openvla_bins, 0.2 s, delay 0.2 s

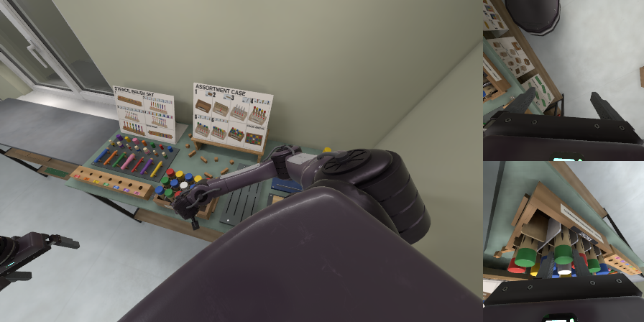R -236 168 745, -27 9 96, -87 40 -29, 35. L -557 289 487, 0 58 81, -76 53 -38, 110. Base. Head -41 54. Camera 1633, 0 -58 -81

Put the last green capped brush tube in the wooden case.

128 128 128 128 129 129 115 128 128 128 128 128 128 255 128 128 128 128 128
